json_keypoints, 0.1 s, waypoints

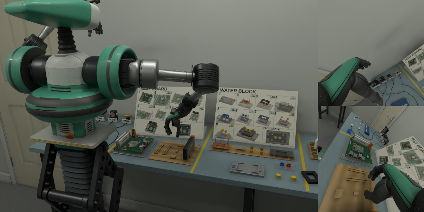R 391 -278 104, 0 -1 -100, 43 90 -1, 38, tips 15 20 124, 24 73 125, 7 73 125, -10 40 66, -21 39 60. L 532 199 600, 0 0 -100, -100 0 0, 96, tips 15 12 123, 21 -106 124, 4 -106 125, -13 -107 122, -28 -104 102. Base. Camera -898 -684 735, 88 33 -33, 33 -94 -5
{"right": {"points": [390.4, -276.8, 223.8, 378.2, -303.7, 104.0, 403.1, -251.9, 103.6], "thumb": [14.9, 20.4, 124.2], "index": [23.8, 72.8, 125.1], "middle": [6.7, 73.0, 125.5], "ring": [-10.0, 40.0, 65.9], "little": [-21.1, 39.4, 59.7]}, "left": {"points": [531.1, 199.0, 720.3, 473.5, 198.9, 600.1, 589.5, 198.9, 600.6], "thumb": [15.1, 12.0, 123.1], "index": [21.1, -105.7, 124.2], "middle": [4.0, -106.2, 125.3], "ring": [-12.5, -106.9, 121.5], "little": [-28.1, -104.4, 102.2]}, "base": [0.0, 0.0, 0.000]}

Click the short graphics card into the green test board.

{"right": {"points": [385.9, -326.3, 224.5, 380.1, -355.4, 104.7, 392.7, -299.0, 104.4], "thumb": [15.0, 19.9, 124.2], "middle": [6.7, 73.2, 125.5], "ring": [-10.1, 40.0, 65.5], "little": [-20.8, 39.4, 59.7]}, "left": {"points": [531.5, 198.7, 719.7, 473.4, 198.6, 599.7, 589.4, 198.7, 599.7]}, "base": [0.3, 0.2, 0.000]}
